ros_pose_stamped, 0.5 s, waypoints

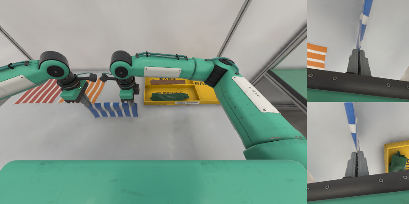R 436 107 954, 0 0 -100, 100 2 0, 2. L 433 324 955, 0 -1 -100, -100 -3 0, 2. Base. Head 0 52. Camera 130 2 1356, 61 0 -79, 0 -100 0
right_pose: {position: {x: 0.4361, y: 0.1071, z: 0.9544}, orientation: {x: 0.700, y: 0.714, z: 0.002, w: 0.000}}
right_gripper: {position: 0.0024}
left_pose: {position: {x: 0.4331, y: 0.3243, z: 0.9550}, orientation: {x: 0.717, y: -0.697, z: 0.003, w: 0.001}}
left_gripper: {position: 0.0025}
base: {forward: 0.0000, left: 0.0000, turn_left: 0.000}
head: {pan: 0.000, tilt: 0.906}

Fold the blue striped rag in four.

right_pose: {position: {x: 0.4442, y: 0.1072, z: 0.9412}, orientation: {x: 0.700, y: 0.714, z: 0.001, w: 0.000}}
right_gripper: {position: 0.0000}
left_pose: {position: {x: 0.4419, y: 0.3241, z: 0.9412}, orientation: {x: 0.717, y: -0.697, z: 0.002, w: 0.001}}
left_gripper: {position: 0.0002}
base: {forward: 0.0001, left: 0.0001, turn_left: 0.000}
head: {pan: 0.001, tilt: 0.906}
